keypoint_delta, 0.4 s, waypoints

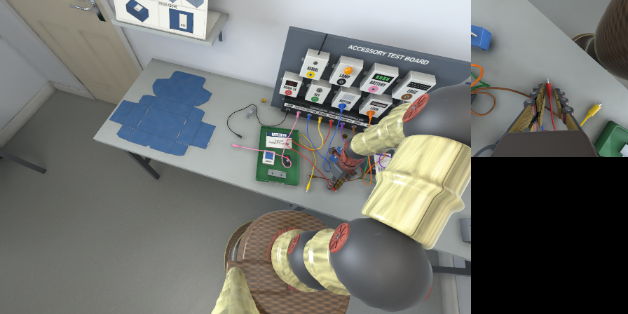R 445 886 280, 8 98 -17, -91 0 -43, 21. Base. Camera 910, 0 90 43, 100 0 0

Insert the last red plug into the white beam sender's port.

R500504500480499489518499507
